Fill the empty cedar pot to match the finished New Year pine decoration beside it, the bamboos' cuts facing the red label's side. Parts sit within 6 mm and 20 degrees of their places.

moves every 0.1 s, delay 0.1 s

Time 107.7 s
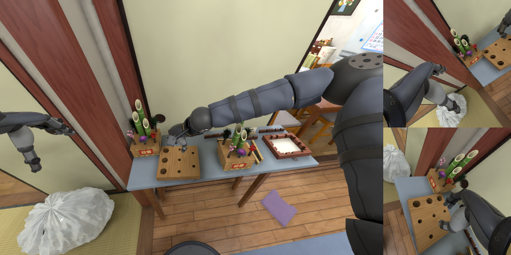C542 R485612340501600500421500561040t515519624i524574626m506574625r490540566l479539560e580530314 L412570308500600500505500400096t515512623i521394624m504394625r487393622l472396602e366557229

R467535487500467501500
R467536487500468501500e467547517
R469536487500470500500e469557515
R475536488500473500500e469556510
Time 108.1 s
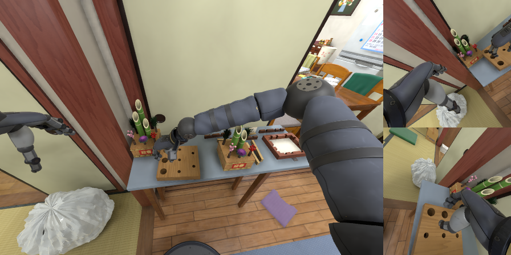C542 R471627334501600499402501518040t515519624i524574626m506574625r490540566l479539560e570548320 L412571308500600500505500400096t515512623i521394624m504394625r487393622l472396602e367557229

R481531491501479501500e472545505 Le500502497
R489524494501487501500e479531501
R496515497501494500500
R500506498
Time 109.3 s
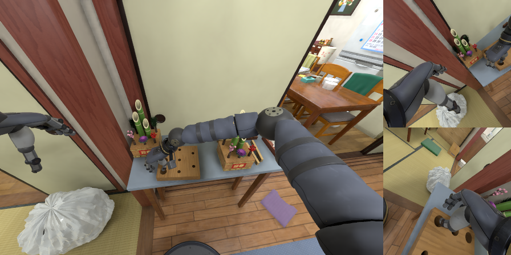C542 R464640332500600500400500496029t515525624i524568626m506569625r490540566l479539560e564562321 L412571308500600500505500400096t515512623i521394624m504394625r487393622l472396602e366557229

R501506499t500509498i499495499m500496499r500500498l500501498
R501506498t500502500i500498500m500499500r500500501l500501500
R501505498t500505499i499497499m500497499r500500499l500500499
R501505499t500497501i500502500m500500501r500500501l500500501
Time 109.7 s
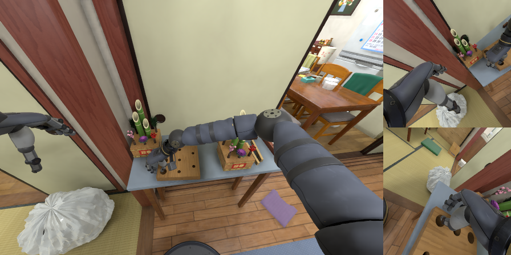C542 R464642332500600500400500496019t515530624i524564625m506566625r490540565l479539559e563564321 L412571308500600500505500400096t515512623i521394624m504394625r487393622l472396602e366557229

R501505499
R502506499
R502506498
R501505498
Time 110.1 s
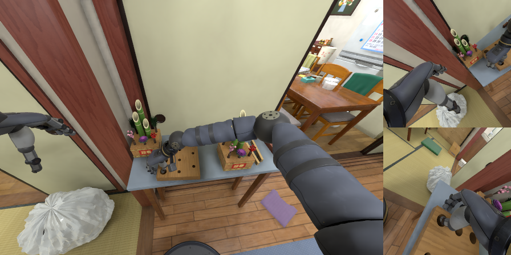C542 R464644332500600500400500496022t515528624i523566625m506566626r490540566l478539559e563566321 L412571308500600500505500400096t515512623i521394624m504394625r487393622l472396602e366557229

R501505499
R501505499
hold
hold
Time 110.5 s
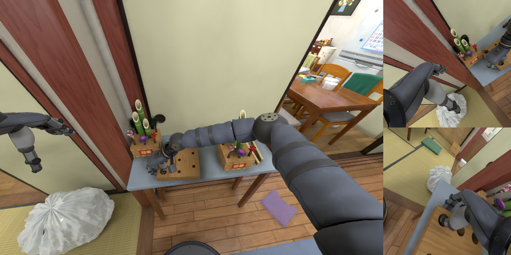C542 R464646332500600500400500496022t515528624i523566625m506566626r490540566l478539559e563567321 L412571308500600500505500400096t515512623i521394624m504394625r487393622l472396602e366557229

hold
Rt500505500i500496500m500494500
hold
Rt500505500i500496500m500494499
Rt500504500i500496500m500499499
Rt500504500i500496500
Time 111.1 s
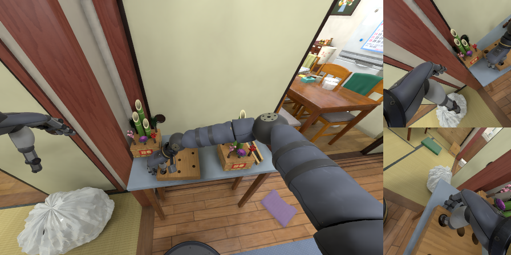C542 R464646332500600500400500496013t515533624i523561625m506561626r490540566l478539559e563567321 L412571308500600500505500400096t515512623i521394624m504394625r487393622l472396602e366557229

Rt500499500i500495500
Rt500505498i500498499m500496499
Rt501516494i499493497m500491497r500500498l501500498
Rt503527489i498489495m499488495r500500497
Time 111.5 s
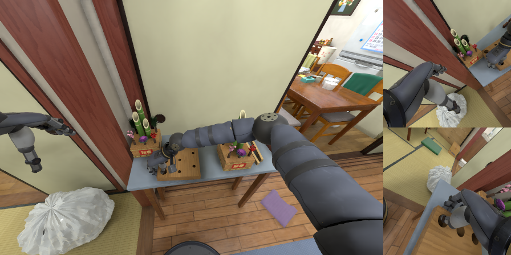C542 R464646332500600500400500496010t515534624i524559625m506559625r490540566l479539559e563567321 L412571308500600500505500400096t515512623i521394624m504394625r487393622l472396602e366557229

Rt503527488i498488495m499488494l501500497
Rm499488494r500500497
Rt503526489i497488495m500487494r500500497l501500498
Rl500500498
Rr500500497l500500498
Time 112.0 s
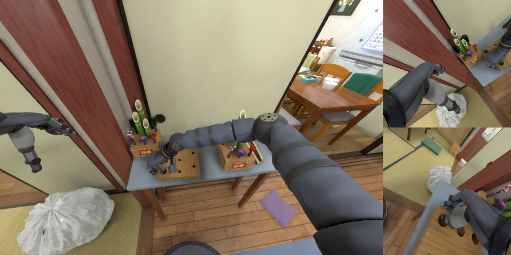C542 R464646332500600500400500496008t515536624i524559625m506559625r490540562l479539556e563567321 L412571308500600500505500400096t515512623i521394624m504394625r487393622l472396602e366557229

hold
Rr500501497l500501498
R502500499
R504500500
R506500501r500501498l500501498
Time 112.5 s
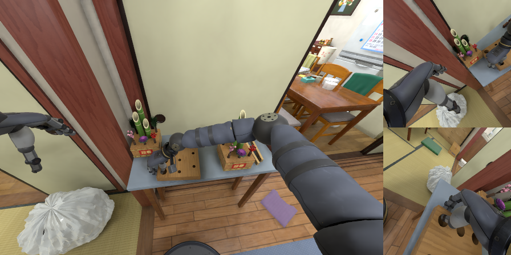C542 R464646333500600500400500496008t515536624i523559625m507559625r490541558l479540553e563567321 L412571308500600500505500400096t515512623i521394624m504394625r487393622l472396602e367557229

R509500503
R512500504
R515500506r499502499l500501500
R516500506
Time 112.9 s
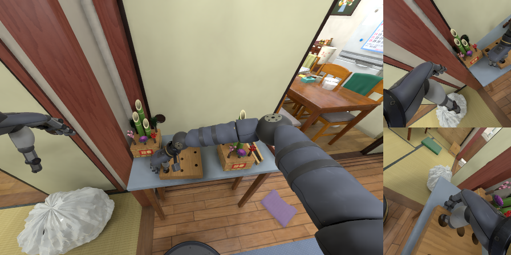C542 R469646335500600500400500496008t515536624i523559625m507559625r490542556l478541551e567568320 L412571308500600500505500400096t515512623i521394624m504394625r487393622l472396602e367557229

R518500507e503500500
R518500507500501500500
R518500508
R517500507
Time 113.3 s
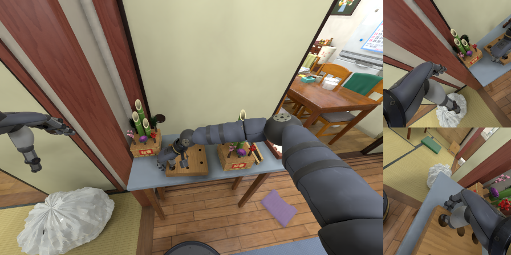C542 R476646338500600500400500497008t515536624i523559625m507559625r490543556l478542551e573567320 L412571308500600500505500400096t515512623i521394624m504394625r487393622l472396602e366557229

R517500507
R515500506
R513500505500501500500
R510500503
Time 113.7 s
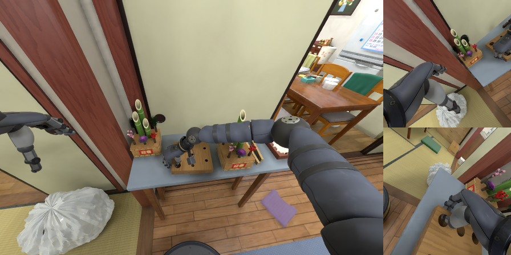C542 R481646341500600500400500497008t515536624i523559625m507559625r490543556l478542551e577569319 L412570308500600500505500400096t515512623i521394624m504394625r487393622l472396602e366557229

R507500502
hold
R502500500
hold
Ri499488496m498486493
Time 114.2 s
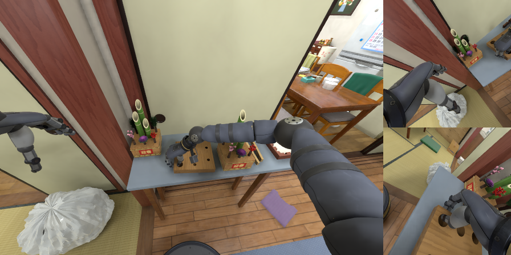C542 R483646342500600500400500497008t515536624i523559625m507559625r490543556l478542551e579569319 L412571308500600500505500400096t515512623i521394624m504394625r487393622l472396602e366557229

hold
Rt501513496i499494498m499493497
Rt501500500i499500500m501500500
Rt500499500i499502500m501501500
Rt500498500i500503500m501503500
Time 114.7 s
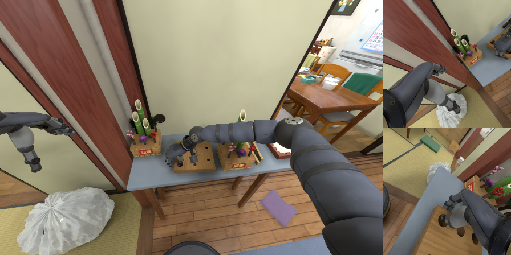C542 R483645342500600500400500498012t516534624i523561625m507561625r490543556l478542551e579569319 L412571308500600500505500400096t515512623i521394624m504394625r487393622l472396602e366557229

Rt500497500i500504500m500504500
Rt500493500i500507500m500507500r500499502l500499501
Rt500493500i500504500r501497503l501498505
Ri501503500r500499505l500499503
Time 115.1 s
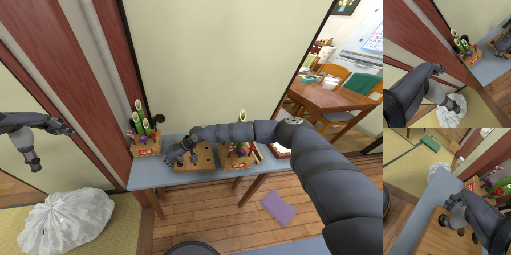C542 R483645342500600500400500498024t515528624i523567625m507567625r490542558l478541553e579569319 L412571308500600500505500400096t515512623i521394624m504394625r487393622l472396602e366557229

Rm499501500r500499503l501498505
Rr500500502l501499504
Rr500500502
Rr500500502
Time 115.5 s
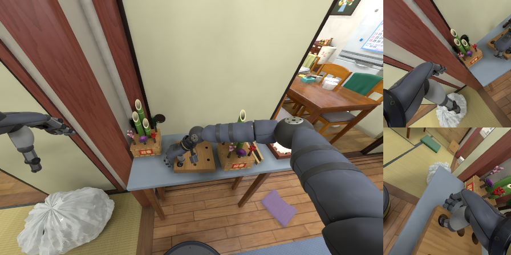C542 R483645342500600500400500498027t515526624i524568625m506568625r490541562l479539558e579569319 L412571308500600500505500400096t515512623i521394624m504394625r487393622l472396602e366557229

Rr500500502l500500502
Rr500500502
R502497499r500500502
R502490499r500500502
R501482499
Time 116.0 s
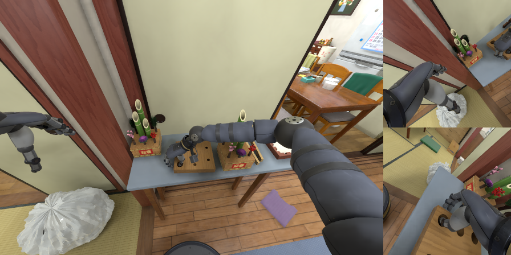C542 R483643342500600500400500498027t515526624i524568625m506568625r490541565l478539560e580568319 L412571308500600500505500400096t515512623i521394624m504394625r487393622l472396602e366557229

R501477498r500499501e492485503
R501474498e492482503
R501471498r500500501e492482503
R502467498e494483502
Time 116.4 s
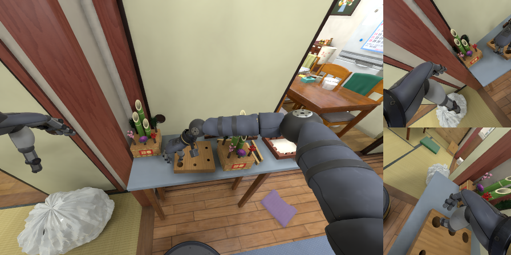C542 R483634342500600500400500498027t515526624i524568625m506568625r490540566l478539560e581563319 L412571308500600500505500400096t515512623i521394624m504394625r487393622l472396602e366557229

R503461496e495479501
R503456494e496476500
R503453492e496474499
R504451492e496473498
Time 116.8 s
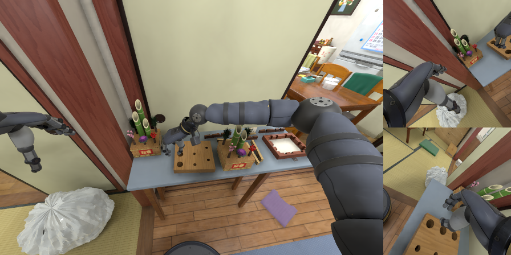C542 R484613340500600500400500498027t515526624i524568625m506568625r490540566l479539560e585550317 L412571308500600500505500400096t515512623i521394624m504394625r487393622l472396602e366557229

R504451492e496474497
R504452493e494476497
R503453493e490477498
R503461493e491481498
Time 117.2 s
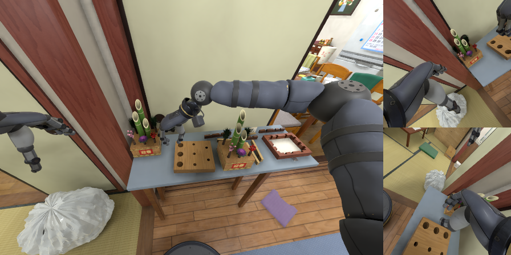C542 R485592338500600500400500498027t515526624i524568625m506568625r490540566l479539560e587539315 L412570308500600500505500400096t515512623i521394624m504394625r487393622l472396602e366557229

R503473495e489487500
R502486497e488493502
R501495499
hold
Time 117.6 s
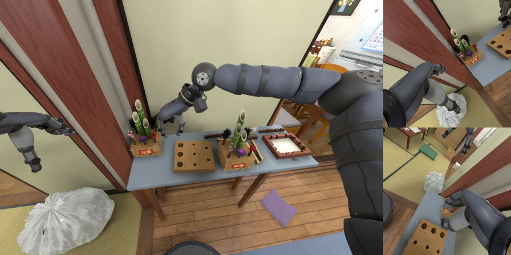C542 R485584336500600500400500498027t515526624i524568625m506568625r490540566l479539560e588536313 L412571308500600500505500400096t515512623i521394624m504394625r487393622l472396602e366557229

hold
hold
hold
hold
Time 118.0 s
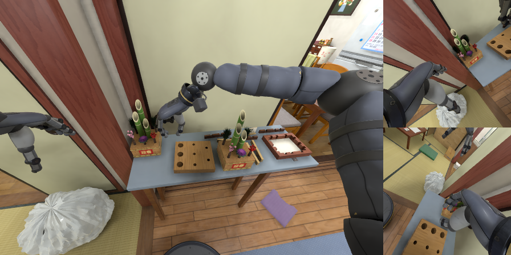C542 R485584336500600500400500498027t515526624i524568625m506568625r490540566l479539560e588536313 L412571308500600500505500400096t515512623i521394624m504394625r487393622l472396602e366557229

hold
hold
hold
hold
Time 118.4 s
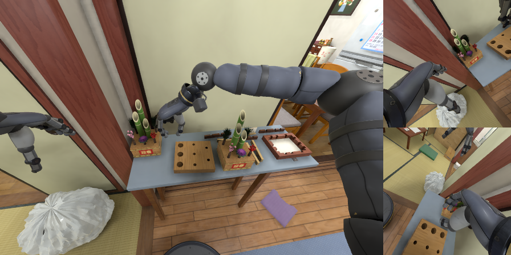C542 R485584336500600500400500498027t515526624i524568625m506568625r490540566l479539560e588536313 L412571308500600500505500400096t515512623i521394624m504394625r487393622l472396602e366557229

done
